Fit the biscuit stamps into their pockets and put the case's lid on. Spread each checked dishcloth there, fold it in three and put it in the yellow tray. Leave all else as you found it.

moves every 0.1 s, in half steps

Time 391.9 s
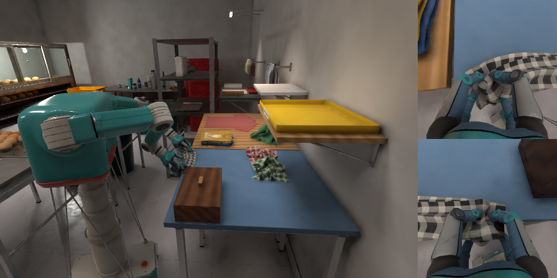C522 R463637489574567492446553435035t500480623i512500622m500528622r471500622e450554446 L467636542571568480534442426032t500519622i509500622m500474622r472500623e380577600

Li502500501
Rm500501500 Lt500510500i523500501m500498500
Li526500500m500498500
Lt500508500i522500500
Li507500500
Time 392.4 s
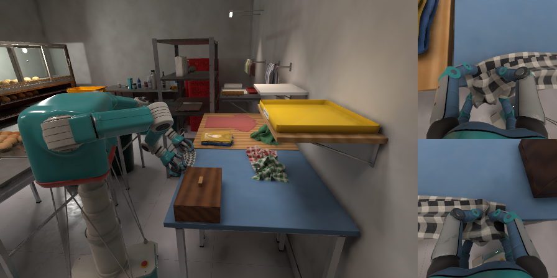C522 R463637489574567492446553435036t500480623i512500622m500529623r471500622e450554446 L467637542570568480534443426044t500528623i533500622m500471623r472500623e380578600

Li498500501
Rt500503499i496500498m500496499r504500499 Lt500496500i497500501m500504500r504500500
R497498500t500508497i489500495m500488497r512500497 L496498499i496500500
R496498499t500512494i482500490m500481493r518500493 Lt500496500i495500500m500504500r504500500
R493498500t500513493i480500487m500480491r520500491 L494498501t500496500i495500500m500505500r504500500
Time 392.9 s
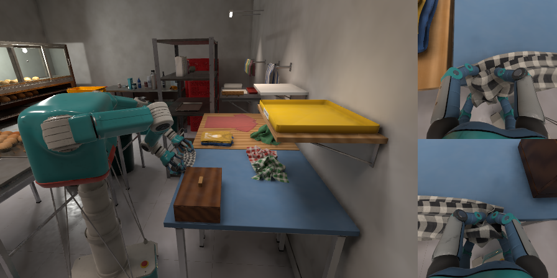C522 R462637489574566492446553435015t500488619i505500619m500517619r484500618e450554446 L466637542570568480534443426036t500524623i528500623m500475623r476500623e380578600

R490498500t500513493i478500485m500481490r518500491 L492498501t500496500i495500500r504500500
R490500500t500514492i476500482m500480488r516500491 L492498501t500496500i495500500m500505500r504500500
R492502501t500517490i473500478m500477485r519500489 L493496500499498502500t500496500i495500500m500505500r504500500
R492502501t500519487i470500473m500474482r523500485 Lt500496500i495500500m500505500r504500500
R491502498t500522484i467500468m500471478r526500481 L497498500t500496500i495500500m500505500r505500500
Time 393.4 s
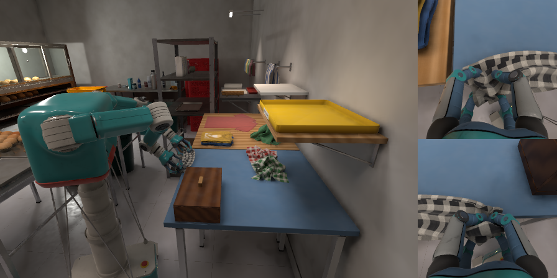C522 R461637489574567492446553435010t500490619i504500619m500514618r488500617e450554446 L465637542570568480535442426023t500518623i521500623m500482623r481500623e379578600

L497498500t500496500i495500500m500505500r505500500
Lt500496500i495500500m500505500r505500500e504492501
Lt500496500i495500500m500505500r505500500
Ri467500469 Lt500495500i494500500m500506500r505500500
Lt500495500i493500500m500506500r506500500
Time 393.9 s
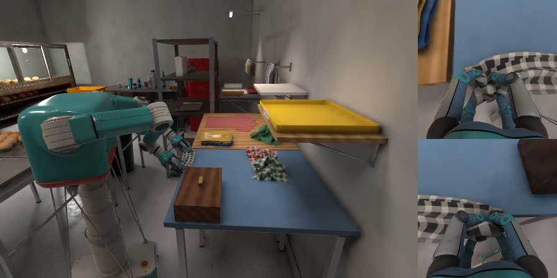C522 R460637489574567492446553435009t500491619i504500619m500514619r488500618e450554446 L465637542570568480535442426012t500513624i516500624m500488624r487500624e379577601

Lt500494500i492500499m500507499r506500500
Lt500494499i491500498m500507499r506500499
Ri467500468m500471477 Lt500498499i496500498m500508499r508500499
Lm500510500r508500499
Lm500504497r510500500
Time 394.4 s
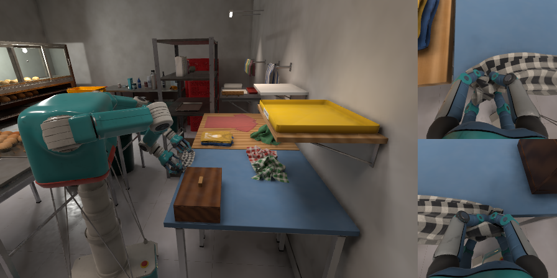C522 R460637489574567492446553435009t500492619i504500619m500513619r487500618e450554446 L465636542570568480535442426008t500513625i514500625m500492627r491500626e379577601

Lr511500499
Lt500488494i484500492m500519490r518500490
Lt500477486i469500479m500535476r532500472
Lt500468475i460500463m500544458r540500453
L499504502502500501500t500468474i461500462m500544454r540500452
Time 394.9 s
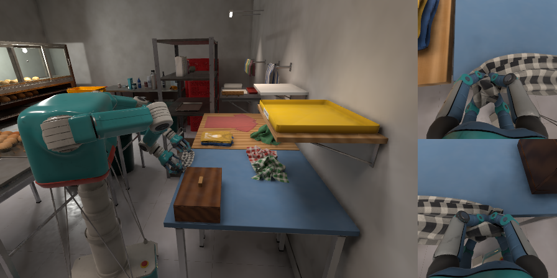C522 R460637489574567492446553435009t500492619i504500619m500513619r487500618e450554446 L465636541571568480535442426003t500511623i510500623m500495625r495500625e379576601

Lt500469475i462500463m500543455r540500454
hold
hold
hold
hold
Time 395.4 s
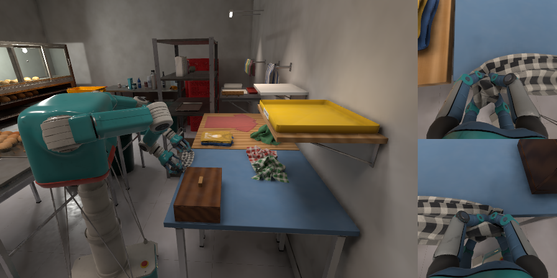C522 R460637489574567492446553435009t500492619i504500619m500513619r487500618e450554446 L465636541571568480535442426003t500511623i510500622m500495625r495500625e379576601

R503494500 L500498503
R501484498 L500488503
R501474498r527500479 L500478500
R501466498t500516489i472500476m500477484r521500486 L501466498500502500500
R501462498t500511494i478500485m500484491r514500493 L501462498t500474481i467500472m500538465r536500464
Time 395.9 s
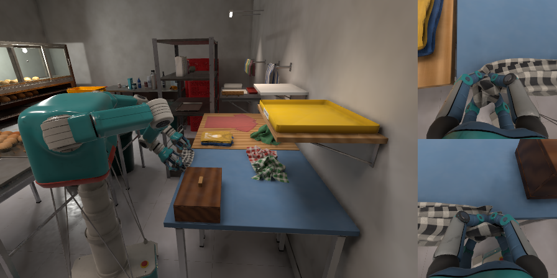C522 R461631489574567492446553435009t500492619i504500620m500514619r487500618e451550445 L465631542570568480535443426002t500511623i510500622m500495625r495500625e379573602

R504462495499500502500t500507497i484500490m500490495r508500496 L504462498t500479487i474500481m500532476r529500475
R506462495i483500490e506468489 L505464496t500484491i480500487m500526483r523500482
R506464495t500508496i482500489m500489494r510500495e503468490 L506464495e504488501
R505464494t500509495m500488494 L506464495e510478500
R505466494i482500488r511500494 L505466496
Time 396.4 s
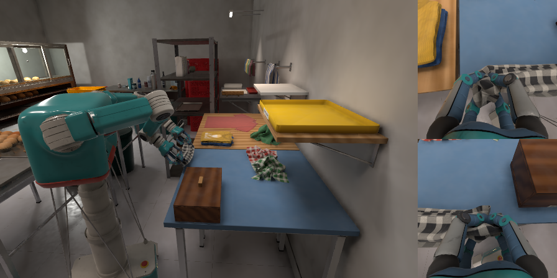C522 R462622487573567492445552434009t500491620i503500621m500514620r486500620e452542442 L467622541570568480535443426003t500511623i510500623m500495625r494500625e381568602

R506470495i481500488r512500494 L507468498
R502480497 L503478500
R500488497t500510495 L500488500
Ri481500487m500487493
hold
Rm500486493r513500493
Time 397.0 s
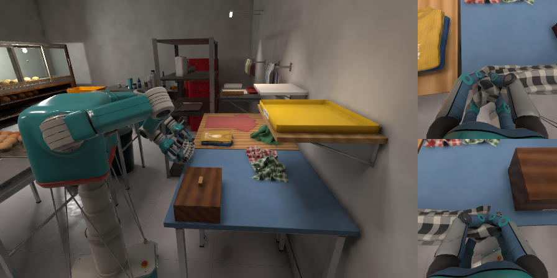C522 R463618487573567492445552434008t500493620i503500622m500514620r486500620e453539440 L468618541570569480535443426003t500511623i510500623m500495625r494500625e382565602

Rt500509495i480500487
hold
R500494500i480500486 L500494497
R505484494501498498500i479500486 L500484493501498498500
R510470487501494498500t500510494 L501468486500496497500
R516454479502492497500 L503452477500494497500
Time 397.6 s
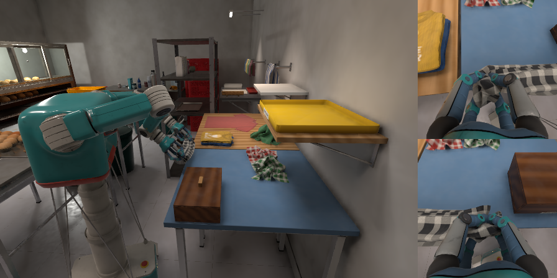C522 R465615485574567494447552433008t500493620i503500623m500514620r486500620e453536438 L468615539571568481535442426003t500511623i510500623m500495625r494500625e382564602

R522442474501490496500i479500485m500485492 L505442474500492497500
R523438473501490496500r514500492 L503438472499490494500
R523438473501490496500 L505438471499490494500e523482490
R523438473500488497500r514500493 L505438471498492496500e526478485
R523440473500490497500 L505438471498492496500e526478485
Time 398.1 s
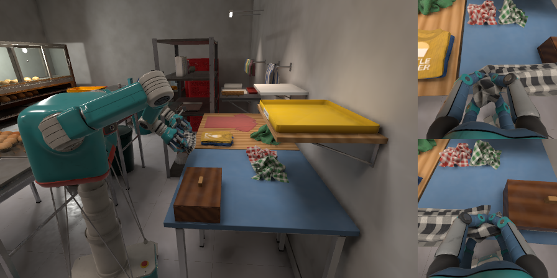C522 R471599478577564502456555429008t500493620i503500623m500514620r486500620e456523424 L470599532575565486539440430003t500511623i510500623m500495625r494500625e389559599

R525440471501490496500 L504438468499492494500e530478483
R525440471501488496500r514500492 L506440469499490494500e534478478
R526442469501488496500 L504442468498490496500e535478474
R529442469500486493500 L504442465498488493500e536478472
R531446466500486493500 L505446464498488493500
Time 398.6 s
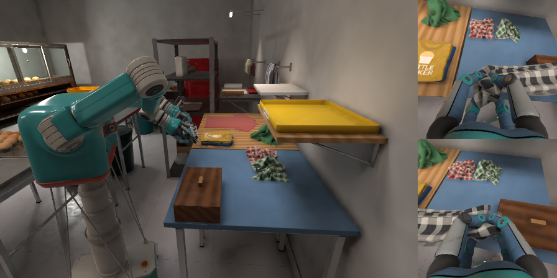C522 R479584471579560511467557425008t500493620i503500623m500514620r486500620e454512406 L471584523579561492542437435003t500511623i510500623m500495625r494500625e398553593

R532446464501486496500 L506446462499488494500
R531446463501486496500e482476421 L506446462499488494500
R528448466502486494500e480480427 L505448464498490493500
R522458474501488496500e482488441 L505458471499492494500
R516470482500492497500 L503470480500494497500
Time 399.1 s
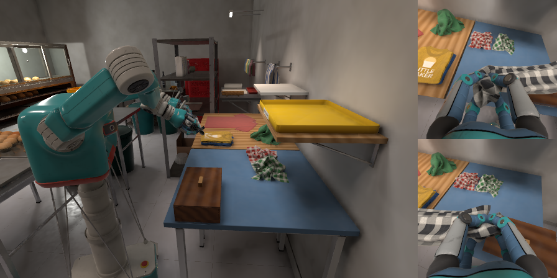C522 R487571462580556522480559422008t500493620i503500623m500514620r486500620e450506386 L473571514583556499545434440003t500511623i510500623m500495625r494500625e407547583

R507484490 L500484490
hold
L499496502
hold
hold
R498496499 L497494500
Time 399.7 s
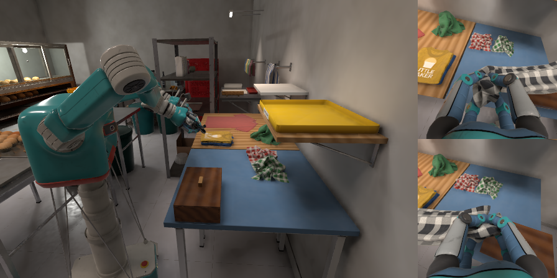C522 R488569461580556523481559421008t500493620i503500623m500514620r486500620e449506384 L473569513583556500545433441003t500511623i510500623m500495625r494500625e409546581

R497486500e517518488 L497486500e501502498
R497472500e524524481 L498472499e502498497
R500462497e522516481 L498462499e501488496
R498452499e518506483 L497452498e501478496
R497446500e515498486 L496448499e501472496
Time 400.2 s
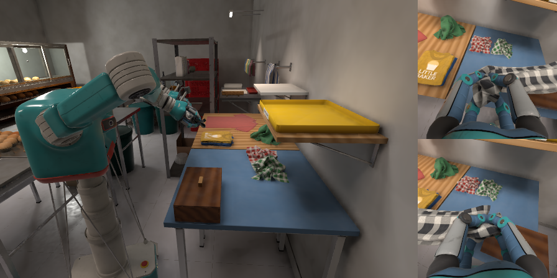C522 R488561461580556523481559421008t500493620i503500623m500514620r486500620e454509380 L473561513583556500545433441003t500511623i510500623m500495625r494500625e409544581

R499450502e512490491 L497452500e500470497
R500458500e509488494 L500458500e498472499
R498458499e508486496 L500460500e500470497
R497458500e508484496 L498458499e500468497
R497456500e507482498 L497456498e500468497
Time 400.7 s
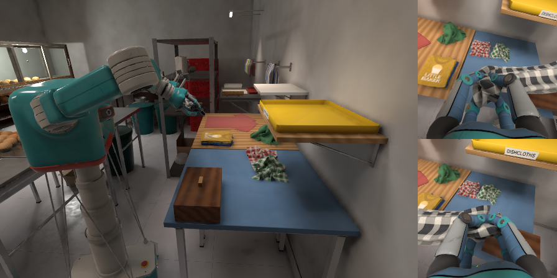C522 R488549461580556523481559422008t500493620i503500623m500514620r486500620e456505378 L473549513583556500545433441003t500511623i510500623m500495625r494500625e409535580

R497458500e505482496 L497456500e500468497
R498464499e505484496 L499462502e498472499
R498464499e507486498 L498464499e498472499
R498458499e507484498 L498460499e500468497
R497454500e507484498 L498454499e500466497
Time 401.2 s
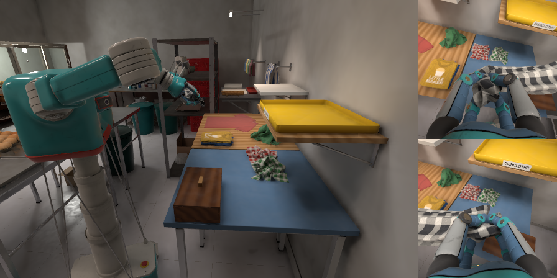C522 R488539461580556523481559421008t500493620i503500623m500514620r486500620e458501377 L473538513583556500545433441003t500511623i510500623m500495625r494500625e408526579

R497460500e506486499 L497460500e500470497
R500464500e506490499 L497464500e498474499
R499466502e508496499 L498466499e500478497
R497470500e508498499 L498470499e500478497
R498484499e507508498 L498484499e498492499
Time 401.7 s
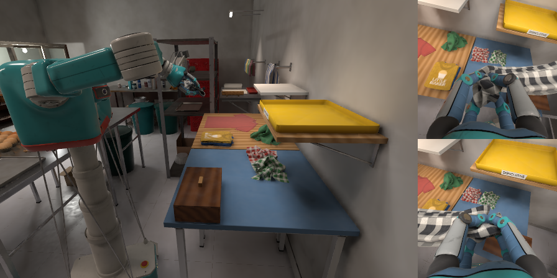C522 R488529461580556523481559422008t500493620i503500623m500514620r486500620e459498378 L473529513583556500545433441003t500511623i510500623m500495625r494500625e408519579

Re506518499
hold
R497496500
hold
hold
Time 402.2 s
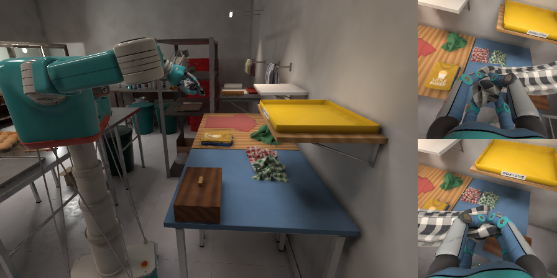C522 R488529461580556523481559421008t500493620i503500623m500514620r486500620e460500378 L473529513583556500545433441003t500511623i510500623m500495625r494500625e408519579

hold
hold
B508500500
B523500500
B536500499
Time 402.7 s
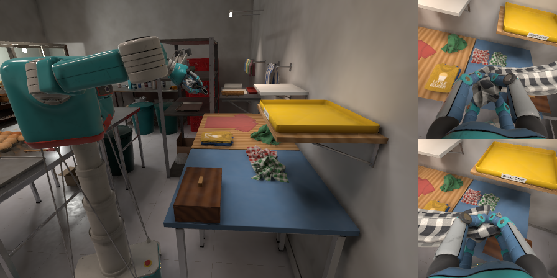C522 R494528462580556523481559422008t500493620i503500623m500514620r486500620e465500379 L479528514583556500545433441003t500511623i510500623m500495625r494500625e413519580

B542500499
B540500499
B531500499
B516500498
B510500492
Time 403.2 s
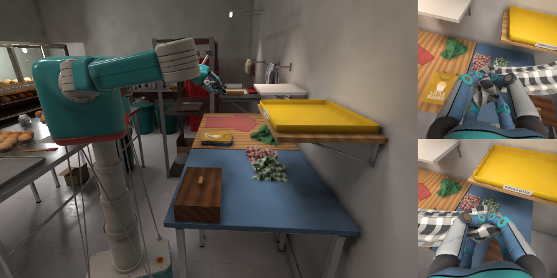C522 R510529467580556522480559422008t500493620i503500623m500514620r486500620e481500384 L495529519583556500545433441003t500511623i510500623m500495625r494500625e430519585

B516500479
R501498498 B526499461
L513504500 B535498447
R508502496 L508500496 B542498436
B544496433
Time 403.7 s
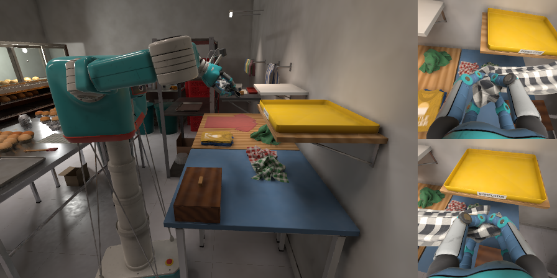C522 R524529446583556507466559427008t500493620i503500623m500514620r486500620e481500372 L519529500581556484533433433003t500511623i510500623m500495625r494500625e463519579

B545493440
B542492453
B537490467
B528489482
L492496504 B518487498
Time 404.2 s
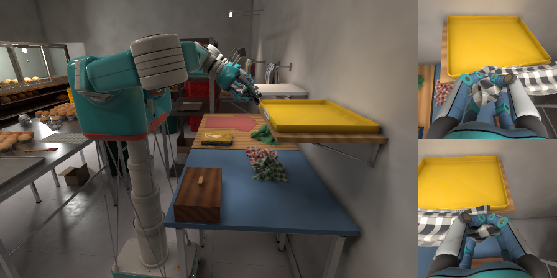C522 R536529421582556489451559436008t500493620i503500623m500514620r486500620e476500357 L543529475576557467518434428003t500511623i510500623m500495625r494500625e508519562

R492494504 L490494503
hold
hold
L498498499
hold
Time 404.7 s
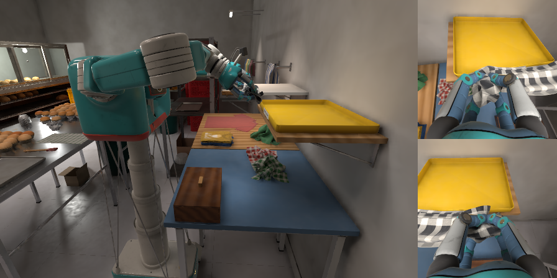C522 R538529425582556492454559434008t500493620i503500623m500514620r486500620e481500359 L543529479577556470521433428003t500511623i510500623m500495625r494500625e507519564

hold
hold
hold
hold
hold
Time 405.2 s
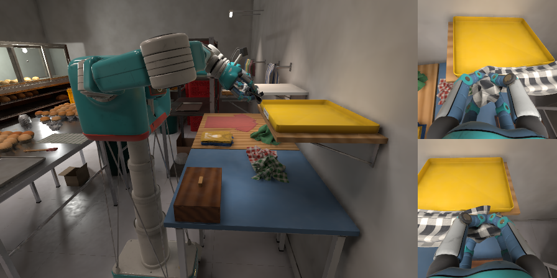C522 R538529425582556492453559434008t500493620i503500623m500514620r486500620e481500358 L543529479577556470521433428003t500511623i510500623m500495625r494500625e507519564

B500500500
hold
R503496500 L503496500
R518498499 L518498499
R536500499500500497500 L536498499500500497500
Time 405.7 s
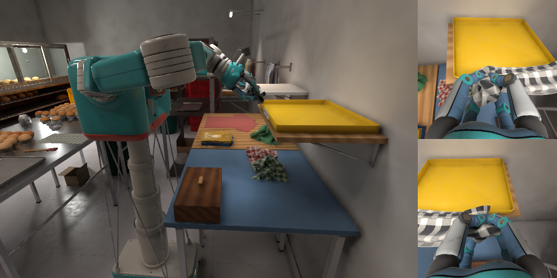C522 R541529425583556492454559434008t500493620i503500623m500514620r486500620e481501359 L546529479577556470520433428003t500511623i510500623m500495625r494500625e507519564

R550498497 L548498496
R556496495500500497500 L554498495500500497500
R559498495 L558498493500500497500
R559500495500500497500 L559498495501500496500
R559498495 L559498495
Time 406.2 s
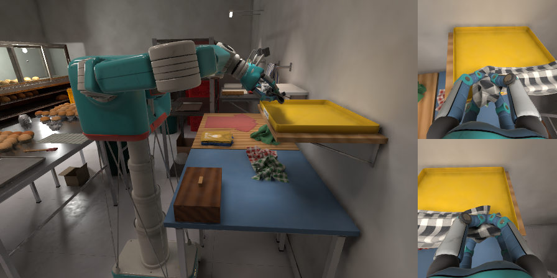C522 R557529424584554491455560434008t500493620i503500623m500514620r486500620e484503361 L562529477579554470519433428003t500511623i510500623m500495625r494500625e507519562

R559498495501498496500 L558498496498498496500
R559496495499498494500 L558498496498498496500
R558496496 L556498495501500496500
R558496496500500497500e513500522 L556496495501500496500
R558498496501500496500e513502522 L556498495498500496500
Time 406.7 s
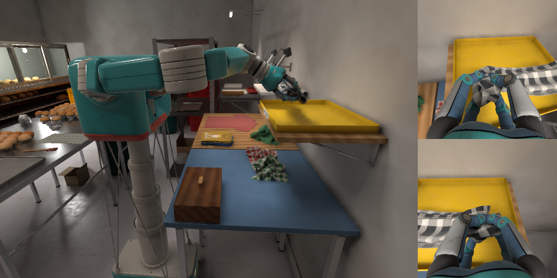C522 R574529422585551492457561433008t500493620i503500623m500514620r486500620e487505366 L579529476581551471517432429003t500511623i510500623m500495625r494500625e508519557

R559496495 L556498495
R559498495500500497500 L558498493501500496500
R558498493498500496500 L559498495501500496500
R556500495 L556500495
R556504495501500496500 L555506497498500496500
